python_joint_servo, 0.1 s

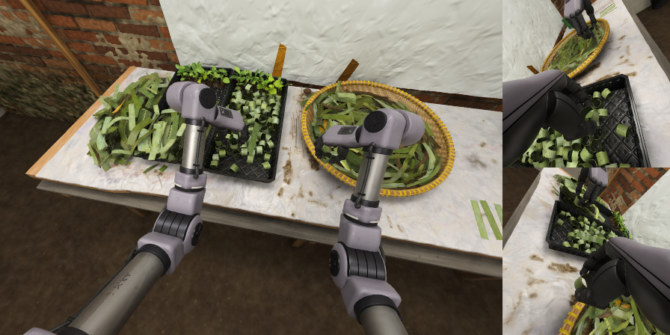R joints 45 -3 84 32 -108 -48, 616 -147 162, 0 0 -100, 42 91 0, 23, tips 15 26 124, 22 64 125, 5 65 125, -12 42 59, -27 39 54. L joints 45 -3 84 32 -107 -48, 616 152 161, 0 0 -100, -42 91 0, 23, tips 15 -27 124, 22 -65 125, 5 -65 125, -12 -41 59, -28 -39 54. Torso joints 335. Base. Head 11 60. Camera 225 14 711, 49 10 -87, 20 -98 0
right.servo_j([0.786, -0.059, 1.462, 0.553, -1.879, -0.829])
right.gripper.move(0.023)
right.move_thumb(0.015, 0.026, 0.124)
right.move_index(0.022, 0.064, 0.125)
right.move_middle(0.005, 0.065, 0.125)
right.move_ring(-0.012, 0.042, 0.059)
right.move_little(-0.027, 0.039, 0.054)
left.servo_j([0.782, -0.054, 1.463, 0.561, -1.875, -0.829])
left.gripper.move(0.023)
left.move_thumb(0.015, -0.027, 0.124)
left.move_index(0.022, -0.065, 0.125)
left.move_middle(0.005, -0.065, 0.125)
left.move_ring(-0.012, -0.041, 0.059)
left.move_little(-0.028, -0.039, 0.054)
torso.move(0.335)
base.move(0.000, 0.000, 0.000)
head.move(0.200, 1.051)

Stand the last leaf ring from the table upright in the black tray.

right.servo_j([0.786, -0.058, 1.462, 0.554, -1.880, -0.829])
right.gripper.move(0.008)
right.move_thumb(0.016, 0.031, 0.123)
right.move_index(0.022, 0.062, 0.125)
right.move_middle(0.005, 0.064, 0.124)
right.move_little(-0.027, 0.039, 0.055)
left.servo_j([0.782, -0.056, 1.463, 0.560, -1.875, -0.829])
left.gripper.move(0.008)
left.move_thumb(0.015, -0.032, 0.123)
left.move_index(0.022, -0.062, 0.124)
left.move_middle(0.005, -0.063, 0.124)
left.move_little(-0.028, -0.039, 0.055)
base.move(-0.003, 0.035, 0.003)
